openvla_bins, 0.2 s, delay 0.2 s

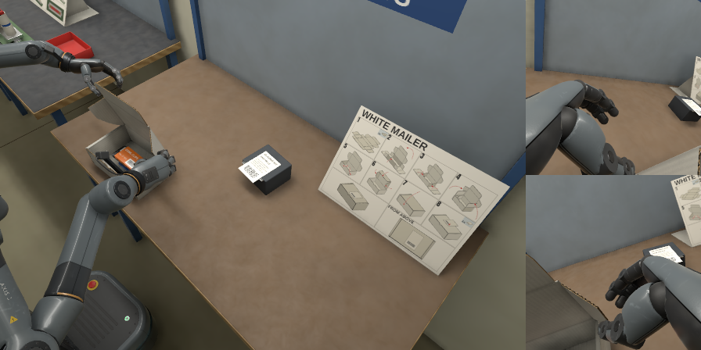R -309 -45 1021, -31 -22 92, 92 -31 24, 29, tips 17 24 124, 26 69 125, 6 69 125, -15 70 121. L -522 -298 1226, 57 82 7, -73 54 -43, 63, tips 17 -7 124, 27 -86 125, 6 -86 125, -16 -86 121. Base. Camera 1811, 0 -63 -78

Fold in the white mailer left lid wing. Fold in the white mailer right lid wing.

127 118 139 128 130 130 37 128 133 127 128 124 128 128 125 128 128 125 128 128 128 128 128 128 128 166 128 128 128 128 128 128 128 128 128 128 128 128 128 128 128
